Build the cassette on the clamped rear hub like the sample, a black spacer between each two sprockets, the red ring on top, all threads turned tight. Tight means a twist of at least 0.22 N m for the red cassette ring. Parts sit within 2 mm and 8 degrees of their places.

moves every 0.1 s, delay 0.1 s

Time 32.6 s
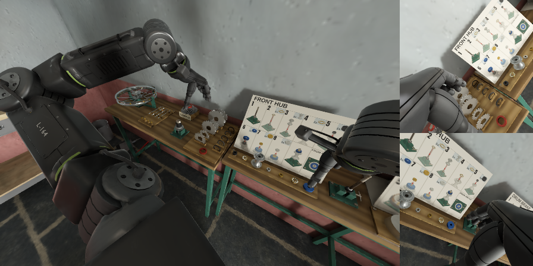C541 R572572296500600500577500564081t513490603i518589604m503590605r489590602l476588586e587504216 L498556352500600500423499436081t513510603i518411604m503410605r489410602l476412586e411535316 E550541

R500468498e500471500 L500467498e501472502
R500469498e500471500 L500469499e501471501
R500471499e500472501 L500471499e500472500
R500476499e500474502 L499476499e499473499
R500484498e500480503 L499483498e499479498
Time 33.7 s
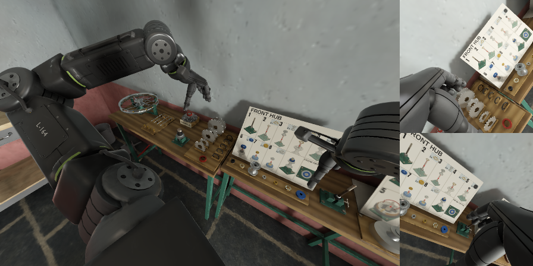C541 R572573296500600500577500564081t513490603i518589604m503590605r489590602l476588586e587503217 L498556352500600500423499436081t513510603i518411604m503410605r489410602l476412586e411534316 E550541

R499499499 B503512505
B505520509
B507528512
B509535515
B510541518
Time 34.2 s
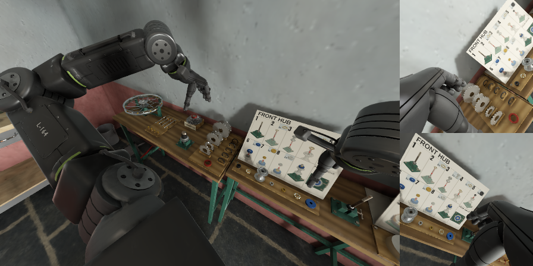C541 R572573297500600500577500564081t513490603i518589604m503590605r489590602l476588586e587503216 L498556352499600500423499436081t513510603i518411604m503410605r489410602l476412586e412534316 E550541

B511546520
B512551522
B513555524
B513557525
B513559525
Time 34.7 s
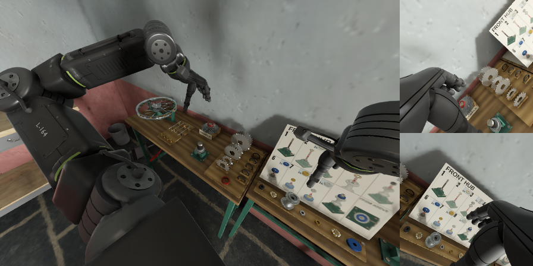C541 R572572297500600500577500564081t513490603i518589604m503590605r489590602l476588586e588503214 L497556352500600500423499436081t513510603i518411604m503410605r489410602l476412586e413534314 E550541

B513560526
B514559526
B514557525
B513555524
B512552523
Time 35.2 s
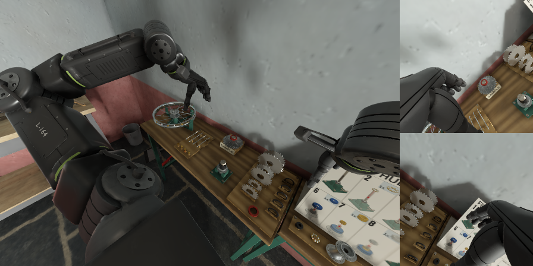C541 R572572296500600500577500564081t513490603i518589604m503590605r489590602l476588586e588503213 L498556352500600499423499436081t513510603i518411604m503410605r489410602l476412586e413534313 E550541

B511548521
B510543518
B509536515
B507529513
B506522510
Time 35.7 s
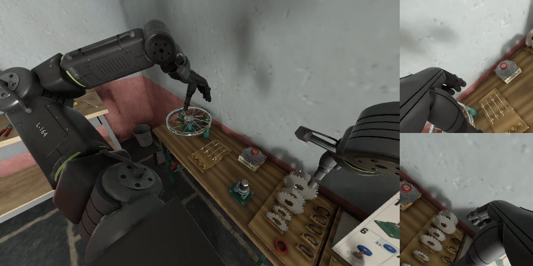C541 R573572296500600500577500564081t513490603i518589604m503590605r489590602l476588586e588503213 L498557351500600499423499436081t513510603i518411604m503410605r489410602l476412586e413534314 E550541

B504515507
B502507503
hold
hold
E496501
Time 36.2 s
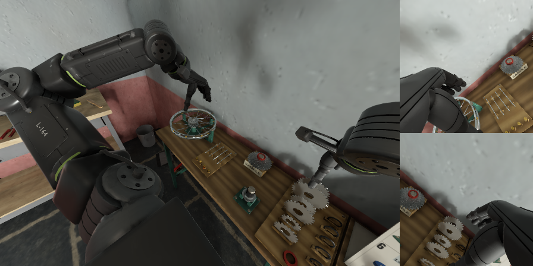C541 R573572296500600500577500564081t513490603i518589604m503590605r489590602l476588586e587503216 L498556351500600500423499436081t513510603i518411604m503410605r489410602l476412586e411534316 E550541

E478505
E448512
E414519
E386525
E371528
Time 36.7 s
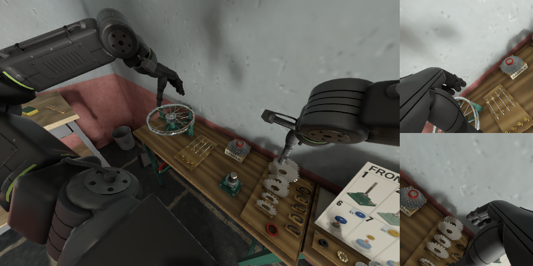C544 R554571312500600500560500580081t513490603i518589604m503590605r489590602l476588586e588502238 L469555348500600499441499420081t513510603i518411604m503410605r489410602l476412586e393533293 E537544

E372528
E389525
E419518
hold
hold
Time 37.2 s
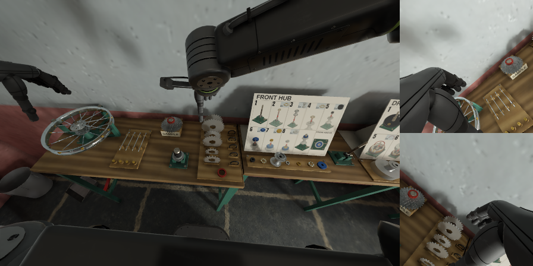C551 R499569330500600500504500600081t513490603i518589604m503590605r489590602l476588586e567499287 L407553312500600499496499400081t513510603i518411604m503410605r489410602l476412586e376530223 E503551

hold
hold
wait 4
Ri499500500m500489500r500496501
Ri497500500m500467492r500476499l501487505
Ri496500500m501452473r501449481l504461502
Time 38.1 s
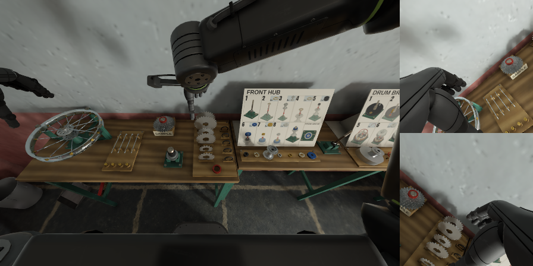C552 R494569330500600500500500600081t513490603i518589604m503587605r489589602l476588586e565499290 L404553308500600499500499400081t513510603i518411604m503410605r489410602l476412586e376530218 E500552

Ri496500500m502460461r502450459l506447481
Rm502480466r503471456l505460461
Rr502493471l503483465
hold
Rl500501494
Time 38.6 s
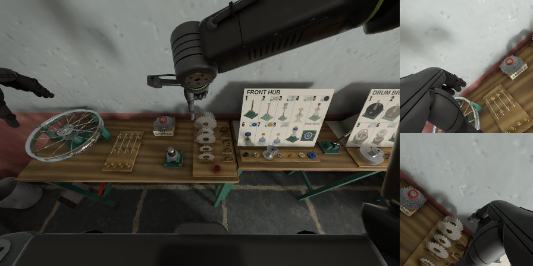C552 R495569330500600500500500600060t513489603i513588604m505537564r492534559l482532557e565499290 L404553308500600499500499400081t513510603i518411604m503410605r489410602l476412586e376530218 E500552

Rr500500499
Lr500504501
Li501500500m501500500r500524499l501513505
Rl500500499 Li502500500r501551481l504539502
Lm502500500r502550460l506553481
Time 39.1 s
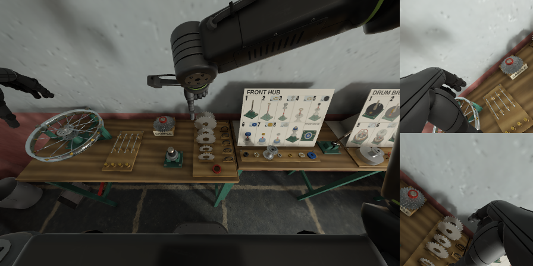C552 R494569330500600500500500600060t513489603i513588604m505537563r492534556l482533551e565499290 L404553308500600499500499400081t513510603i518411604m504410605r489425603l477420589e376530218 E500552

Lr503529456l505540462
Ll503517464
Lr500500489l501502482
Lr500500497
L501500499l501500498
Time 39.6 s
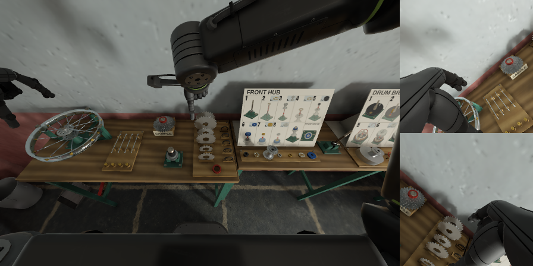C552 R495569330500600500500500600060t513489603i513588604m505537563r492534556l482533550e565499290 L404553308500600499500499400081t513511603i520411604m505410605r492466556l482468553e376530218 E500552

L501502501500499499500
L501508504500498496500e496510507
L502517510499497493500l500500499e492519514
L505526517499496490500e489529522
L511535524497496487500e488535532
L521541531496496486500l500499499e489538542
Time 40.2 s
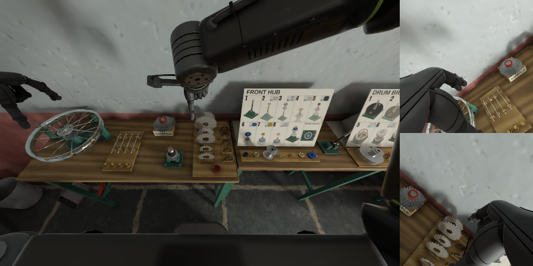C552 R494569330500600500500500600060t513489603i513588604m505537563r492534556l482533550e565499290 L404557311507600499503499400081t513511603i520411604m505410605r492466556l482468551e374535222 E500552

L533546537495498487500e491538552
L546548541494499489500e497536562
Re499499500 L559549543494501493500e504530571
Re499500500 L569547541494502498500e512520577
Re499500500 L574543538495504504500e520507580
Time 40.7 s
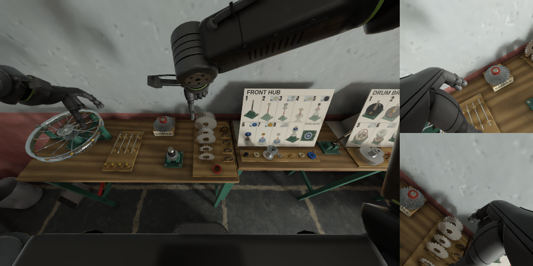C552 R495569330500600500500500600060t513489603i513588604m505537563r492534556l482533550e565499290 L419577326525596491505490401081t513511603i520411604m505410605r492466556l482467550e372551244 E500552

Re500500500 L574538532497505510500e527494579
Re499501501 L568533527500505514500e533482574
L558528523503504518500e538473566
L545523519506504520500e539466555
L532517517508503521500e539463545
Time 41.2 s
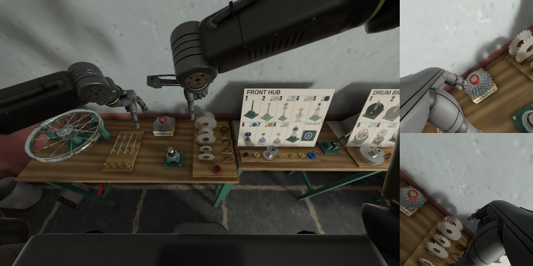C552 R494569330500600500500500600060t513489603i513588604m505537563r492534556l482533550e565499289 L447593340512598485501485401081t513511603i520411604m505410605r492466556l482467550e382549275 E500552

L520512515510502520500e538462535
L511507513510502518500e532466525
L505503511509501515500e526474518
L502500508506501510500e518482511
L501499504504500506500
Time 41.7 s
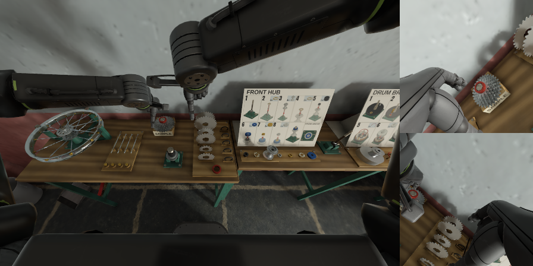C552 R494569329500600500500500600060t513489603i513588604m505537563r492534556l482533550e564499289 L454599347484599497500497400081t513511603i520411604m505410605r492466556l482467550e396534289 E500552

L500499501
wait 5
L501499498
hold
hold
L501499498
